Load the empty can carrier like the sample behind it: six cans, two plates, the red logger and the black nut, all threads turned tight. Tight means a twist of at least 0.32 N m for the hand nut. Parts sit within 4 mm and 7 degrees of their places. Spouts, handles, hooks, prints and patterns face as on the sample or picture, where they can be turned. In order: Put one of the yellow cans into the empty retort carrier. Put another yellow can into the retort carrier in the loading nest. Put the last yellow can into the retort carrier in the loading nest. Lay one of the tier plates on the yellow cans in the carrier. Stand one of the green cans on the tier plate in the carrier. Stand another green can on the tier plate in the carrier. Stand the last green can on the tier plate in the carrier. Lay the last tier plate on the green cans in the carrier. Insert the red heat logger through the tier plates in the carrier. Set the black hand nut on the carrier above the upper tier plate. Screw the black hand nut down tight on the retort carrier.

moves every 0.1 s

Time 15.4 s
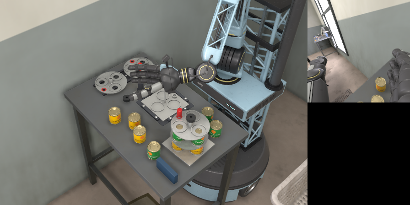C546 R472757524401515492496525597153t500408676i530590678m500590678r470590678e578669606

hold
hold
R500500498 B499500499
R498500497 B497500498
R498500497 B496500497
R497499496 B495500496
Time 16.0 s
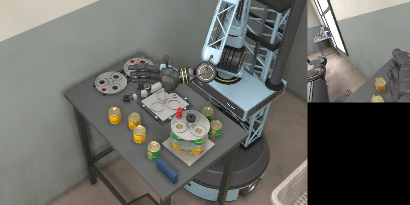C546 R472757525401515492496525597153t500408676i530590678m500590678r470590678e578669606

R497500494500499500500 B494500495
R496500493 B493500494
R496500492500499500500 B491500493
R496500489500499500500 B490500492
R497500488500498500500 B489500491
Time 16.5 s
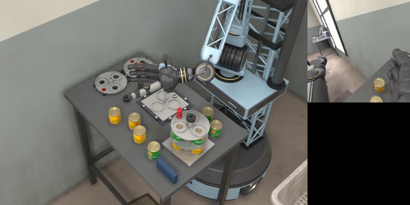C546 R471757526401515493497525597153t500408676i530590678m500590678r470590678e579669605

R496500486500498500500 B489500491
R496500486500498500500 B488500490
R496500484500498500500 B487500490
R495500484500498500500 B486500489
R495500483500498500500 B485500488
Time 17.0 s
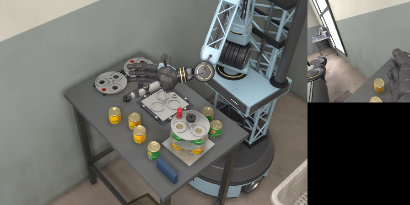C546 R470757527401515494498525597153t500408676i530590678m500590678r470590678e581669605

R495500482500498500500 B484500487
R495499482500497500500 B484500487
R495500481500497500500 B484500487
R495500479500497500500 B483500487
R496500478500497500500 B483500487
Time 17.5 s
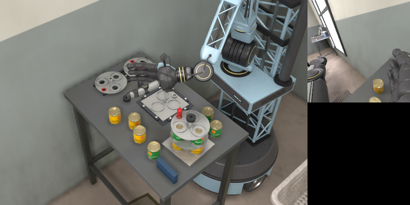C546 R470757527401515494498525597153t500408676i530590678m500590678r470590678e584670605

R496500479499497500500 B483500486
R494501480499497500500 B483500486
R494500480500497500500 B482500486
R496500479 B482500487
R496499479500497500500 B483500487
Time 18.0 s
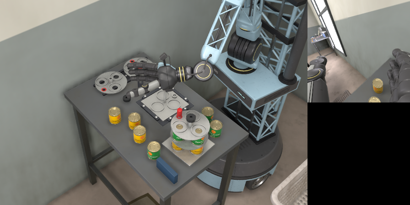C546 R470757528401515495499525597153t500408676i530590678m500590678r470590678e586672605

R496500479500497500500 B484500487
R495500480500497500500 B484500486
R496500480500497501500 B484500487
R497500481500497501500 B484500488
R497500480500497500500 B485500489
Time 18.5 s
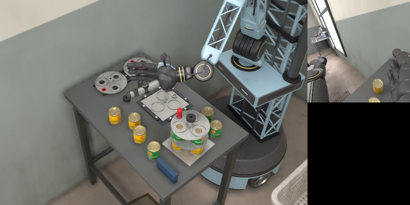C546 R470757528401515494498525597153t500408676i530590678m500590678r470590678e589673605

R498500481500497500500 B486500489
R498500482 B487500489
R498500483500498500500 B488500490
R498500484500497500500 B489500491
R499500486 B490500492
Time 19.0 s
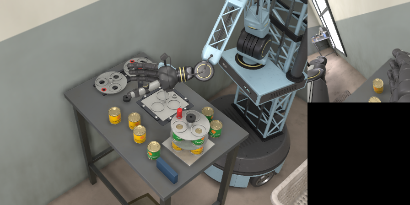C546 R470757528401515494498525597153t500408676i530590678m500590678r470590678e591675605

R499500487500498500500 B490500493
R499500487499498500500 B491500494
R500499489499498500500 B493500495
R500500491 B495500495
R500500493500499500500 B496500496
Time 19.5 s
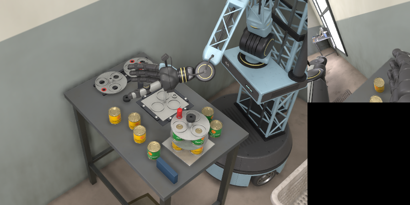C546 R471757527401515493497525597153t500408676i530590678m500590678r470590678e592676605

R501500494500499500500 B496500498
R502500495 B497500499
R502500496500499500500
R501500497
hold
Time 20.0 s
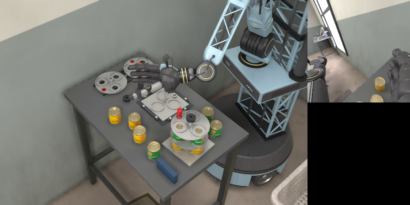C546 R472757525401515492496525597153t500408676i530590678m500590678r470590678e593676605

hold
hold
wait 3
Re499498498
hold
R500501500e497495497
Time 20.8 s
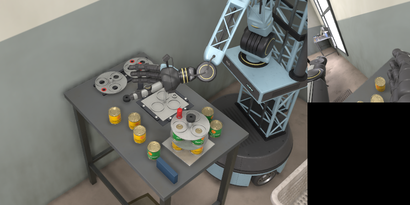C546 R472757525401515492496525597153t500408676i530590678m500590678r470590678e593676605

Re496494496
Re496493496
Re497493496
Re496492495
Re495492494
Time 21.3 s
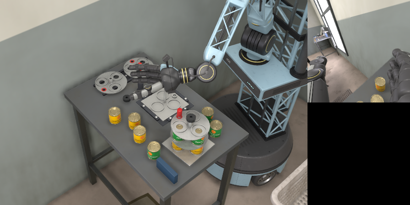C546 R472757525401515492496525597153t500408676i530590678m500590678r470590678e591672602

Re495491493
Re494490493
Re494490493
Re493489492
Re493489491
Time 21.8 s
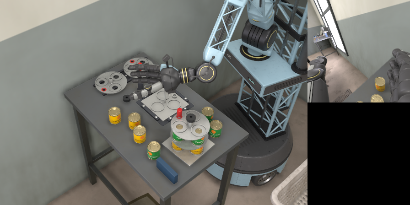C546 R472757525401515492496525597153t500408676i530590678m500590678r470590678e588667598

Re492488490
Re492488490
R500501501e491488489
Re491488489
Re491488489
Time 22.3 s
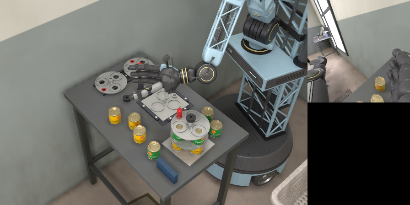C546 R472758525401515492496525597153t500408676i530590678m500590678r470590678e583660593

Re491488489
Re491488488
Re490488488
Re490488488
Re490489488
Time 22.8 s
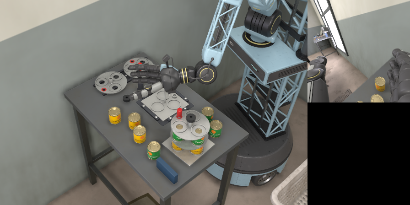C546 R472758525401515492496525597153t500408676i530590678m500590678r470590678e578654587

Re491489488
Re491490488
R500500501e491490488
Re490490488
Re490490488
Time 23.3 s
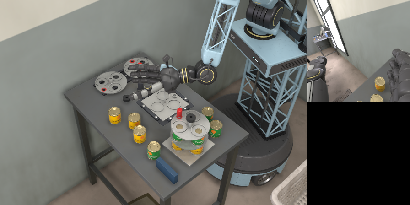C546 R472758525401515492496525597153t500408676i530590678m500590678r470590678e573649580

Re490491488
Re491491488
Re491492488
Re491492488
R501500501e491492488
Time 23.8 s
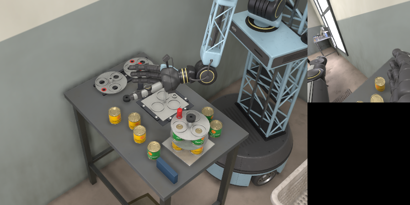C546 R472758525401515492496525597153t500408676i530590678m500590678r470590678e568644574

Re490492488
Re490493488
Re491494488
Re491494489
Re491494489
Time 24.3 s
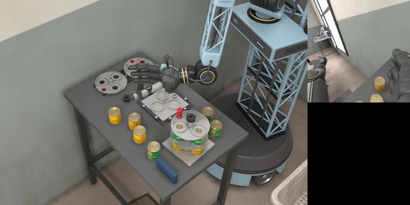C546 R472758525401515492496525597153t500408676i530590678m500590678r470590678e563640567

Re491494489
Re492495489
Re492495490
R500499500e492495490
Re492495490
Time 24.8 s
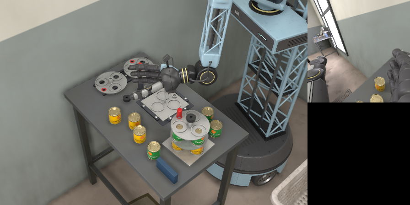C546 R472758525401515492496525597153t500408676i530590678m500590678r470590678e559638561

Re492496490
Re492496490
Re493496491
Re494497492
Re495498494
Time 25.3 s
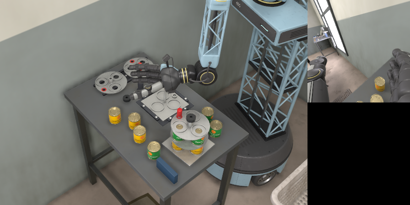C546 R472758525401515492496525597153t500408676i530590678m500590678r470590678e555636556

Re496498495
R500499501e497497495
Re497497495
Re497498496
Re497499497
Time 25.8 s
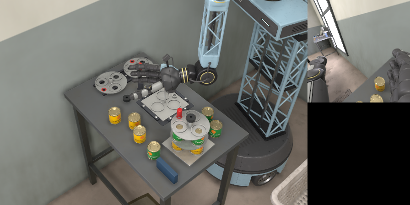C546 R472757525401515492496525597153t500408676i530590678m500590678r470590678e553635553

Re497499497
hold
Re499498498
hold
R500498500
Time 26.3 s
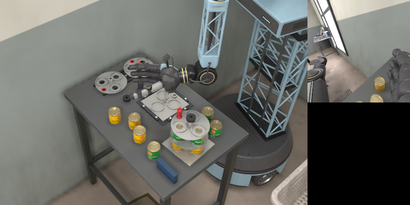C546 R472757525401515492496525597153t500408676i530590678m500590678r470590678e552634552

hold
hold
hold
B497500500
B486500500
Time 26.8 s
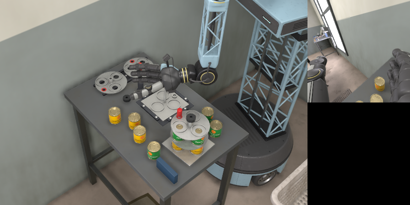C546 R473758525401515492496525597153t500408676i530590678m500590678r470590678e552634552

B472500499
B463500499
B464500499
R500501500 B475500500
hold
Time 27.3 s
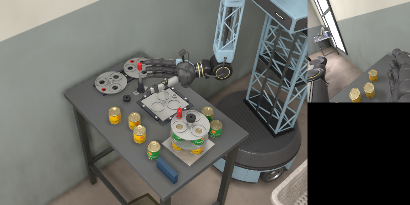C546 R488757532401515492496525597153t500408676i530590678m500590678r470590678e567634559

hold
hold
hold
hold
hold
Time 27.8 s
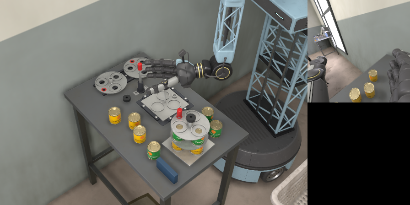C546 R487757532401515492496525597153t500408676i530590678m500590678r470590678e567634559

R499500500
hold
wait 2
Ri500501499r500501499
Ri500509496r500509496
Ri500517491r500517491
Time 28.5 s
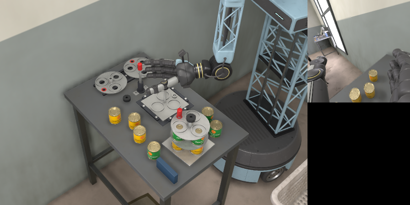C546 R487757532401515492496525597153t500408676i530592677m500590678r470592677e567634559

Ri500523487r500523487
Ri500519488r500519488
Ri500516489r500516489
Ri500510492r500510492
Ri500507495r500507495
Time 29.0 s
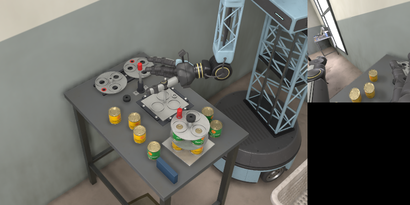C546 R487757532401515492496525597153t500407676i530619661m500590678r470619661e567634559

Ri500505496r500505496
R500500500499501500500t500503500i500504497m500498500r500504497
R500499501497502499500t500506500m500494500
R501498501494504499500t500509500m500491500
R501497502490507498500t500510500m500490500
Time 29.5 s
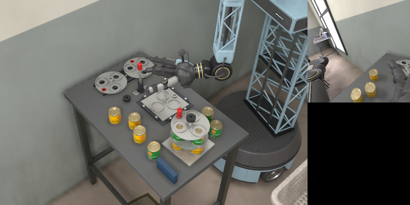C546 R487757532401515494499530595148t500413676i530624657m500584679r470624657e567634559

R500496502485510497500t500510499m500490499
R500494502480514496500t500509499m500489499
R500494502477517496500t500507500m500489500
R500494502475518496500t500506500m500489500e490492514
R500495503473519496500t500506500m500489500e489492517
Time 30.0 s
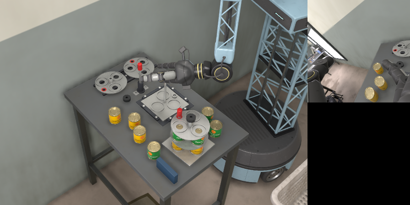C546 R488755534404523512525562575119t500425676i530624657m500568678r470624657e564631564

R499494504472520496500t500507500m500489500e490491517
R500495503473520496500t500508500m500489500e491491516
R500495502474520497500t500508499m500488500e492492515
R500497504474521498500t500509500m500488500e492494515
R500497504475521499500t500509500m500489500e492494515
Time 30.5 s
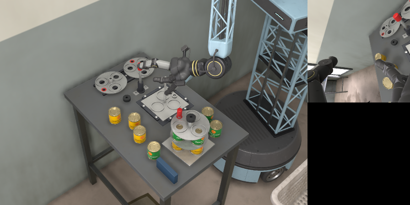C546 R488753536414540531548585522092t500436676i530624657m500551678r470624657e559626573

R499497503476521499500t500509500m500495500
R499498504476521499500t500509500m500496500
R499499504476522500500t500510500
R499499504476523500500t500509500
R499500503476523500500t500501500m500498500
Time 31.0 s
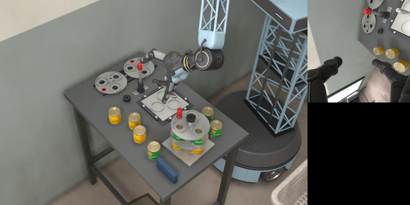C546 R488752538429558541545581463073t500448676i530624657m500544678r470624657e555623580

R499500504476524501500t500508499i500497503m500485498r500497503e490494519
R500500505476524501500t500502500i500501500m500499500r500501500e490494520
R499500505476525501500t500505500m500502500e491494520
R499501504477526501500i500501499r500501499
R499502504477526500500
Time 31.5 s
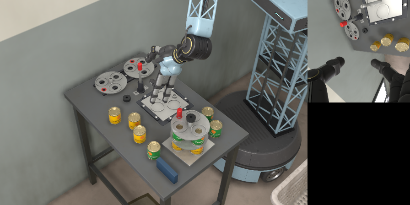C546 R488753540446574540514554417066t500453676i530624658m500542678r470624658e550620590

R499503505477526500500i500501499r500501499
R499502506477526500500
R499503506478526499500i500503497r500503497
R500504505478527498500e492494526
R499504505478527498500e492494527
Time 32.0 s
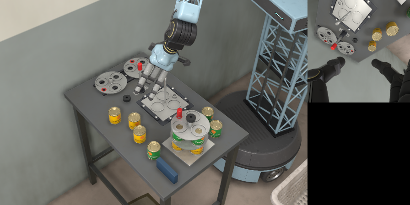C546 R488756542463589527468516406066t500454676i530623659m500543678r470623659e547616601

R499504506478527498500e494493527
R500504506479526498500e496493526
R500505505479526497500
R500506506479527496500
R499506506478527496500
